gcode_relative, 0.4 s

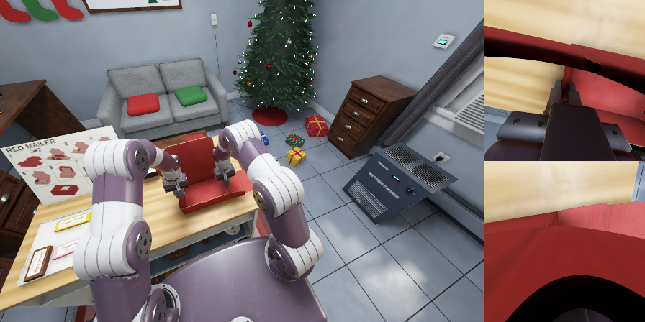R 482 -116 817, -2 -1 -100, 3 -100 1, 6. L 474 115 858, 1 11 -99, 1 -99 -11, 15. Base. Head -21 49. Camera 14 -27 1546, 61 -23 -76, -36 -93 0

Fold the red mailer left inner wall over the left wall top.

T1 G91 G1 X0.0 Y0.0 Z0.0 A0.0 B0.0 C0.0 S0.0
T2 G91 G1 X0.0 Y0.0 Z0.0 A0.0 B0.1 C-0.1 S11.1
